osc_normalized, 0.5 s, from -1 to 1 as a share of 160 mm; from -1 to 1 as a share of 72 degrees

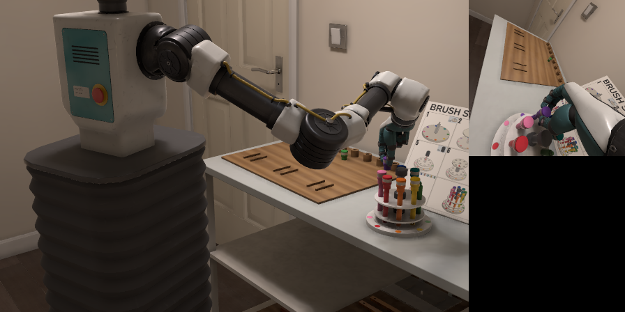R 469 -471 169, 3 3 -100, 82 57 4, 14, tips 15 34 124, 24 62 125, 6 62 125, -10 43 56, -22 41 51. Base. Camera -965 -1001 691, 77 55 -32, 57 -82 -3

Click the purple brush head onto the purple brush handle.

[0.013, -0.008, -0.077, 0.000, 0.000, 0.000, 1.00, 0.000, 0.000, 0.000, 0.000, 0.000, 0.000, 0.000, 0.000, 0.000, 0.000, 0.000, 0.000, 0.000, 0.000, 0.000, 0.000, 0.000, 0.000]
